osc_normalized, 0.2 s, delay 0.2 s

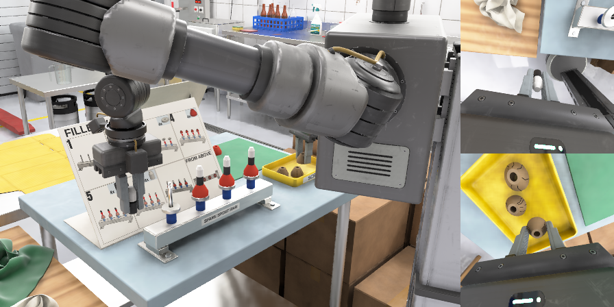R 293 -494 41, 0 0 -100, 75 -66 0, 36. L 445 269 213, 1 0 -100, -54 -84 0, 17. Base. Camera -2 928 615, 34 -87 -36, -93 -36 0

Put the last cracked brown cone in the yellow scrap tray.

[0.000, -0.003, -0.035, 0.000, 0.000, 0.000, 0.54, 0.000, 0.000, 0.000, 0.000, 0.000, 0.000, 0.85, 0.000, 0.000, 0.000]
